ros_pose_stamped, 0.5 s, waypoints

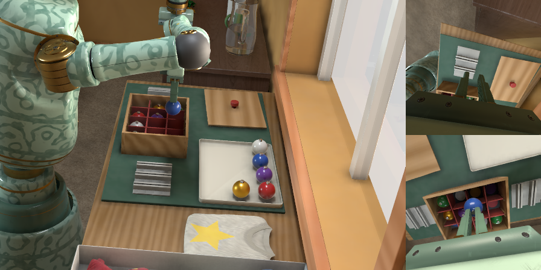R 438 -50 915, 0 -1 -100, -28 -96 1, 10. L 511 239 958, 0 0 -100, 96 -28 0, 20. Base. Camera -31 -1631 1768, 29 81 -51, 95 -29 9
right_pose: {position: {x: 0.4380, y: -0.0504, z: 0.9151}, orientation: {x: 0.990, y: -0.142, z: 0.001, w: 0.003}}
right_gripper: {position: 0.0095}
left_pose: {position: {x: 0.5105, y: 0.2387, z: 0.9582}, orientation: {x: -0.801, y: -0.599, z: 0.002, w: 0.000}}
left_gripper: {position: 0.0204}
base: {forward: 0.0000, left: 0.0000, turn_left: 0.000}

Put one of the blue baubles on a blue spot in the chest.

right_pose: {position: {x: 0.3672, y: 0.0832, z: 0.9040}, orientation: {x: 0.990, y: -0.142, z: 0.000, w: 0.001}}
right_gripper: {position: 0.0075}
left_pose: {position: {x: 0.5105, y: 0.2387, z: 0.9581}, orientation: {x: -0.801, y: -0.599, z: 0.002, w: 0.000}}
base: {forward: 0.0000, left: 0.0001, turn_left: 0.000}
